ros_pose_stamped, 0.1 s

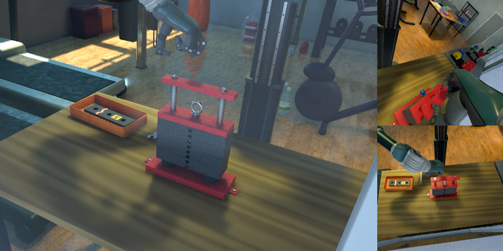R 460 -112 1125, 0 0 -100, -44 90 1, 27, tips 16 18 107, 16 77 107, 6 43 74, -10 40 66, -22 39 59. Base. Camera 1184 241 1395, -80 -35 -49, -44 90 7
pose: {position: {x: 0.4600, y: -0.1123, z: 1.1253}, orientation: {x: 0.227, y: -0.974, z: -0.002, w: 0.001}}
gripper: {position: 0.0272}
thumb: {thumb_x: 0.0158, thumb_y: 0.0177, thumb_z: 0.1067}
index: {index_x: 0.0161, index_y: 0.0767, index_z: 0.1075}
middle: {middle_x: 0.0061, middle_y: 0.0431, middle_z: 0.0738}
ring: {ring_x: -0.0099, ring_y: 0.0401, ring_z: 0.0660}
little: {little_x: -0.0216, little_y: 0.0394, little_z: 0.0593}
base: {forward: 0.0000, left: 0.0000, turn_left: 0.000}

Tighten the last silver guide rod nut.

pose: {position: {x: 0.4408, y: -0.1124, z: 1.1700}, orientation: {x: 0.227, y: -0.974, z: -0.003, w: 0.002}}
thumb: {thumb_x: 0.0154, thumb_y: 0.0171, thumb_z: 0.1060}
index: {index_x: 0.0159, index_y: 0.0768, index_z: 0.1077}
middle: {middle_x: 0.0061, middle_y: 0.0432, middle_z: 0.0739}
ring: {ring_x: -0.0100, ring_y: 0.0401, ring_z: 0.0655}
little: {little_x: -0.0216, little_y: 0.0395, little_z: 0.0594}
